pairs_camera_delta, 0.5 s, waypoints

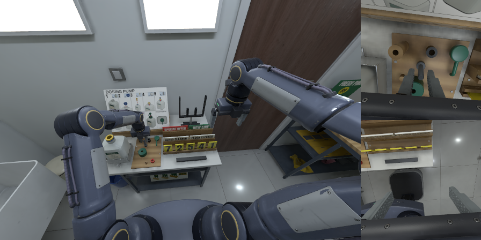R 191 16 509, 0 70 71, 99 -8 8, 110. L -248 141 821, 0 70 71, 99 -8 8, 25. Base. Camera 1552, 0 -70 -71

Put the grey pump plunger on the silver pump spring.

R: position x=+0 y=+0 z=+0 | L: position x=+0 y=+1 z=+0 grip=-18 | base forward=+0 left=+0 turn_left=+0.0
